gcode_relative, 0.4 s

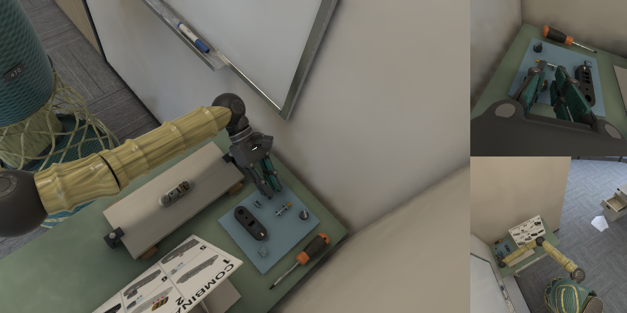R 948 104 840, 77 -29 -57, -35 -94 0, 18. Base. Camera 971 -269 1595, -17 46 -87, 87 49 10

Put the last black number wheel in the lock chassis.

G91 G1 X-0.1 Y-0.1 Z-10.9
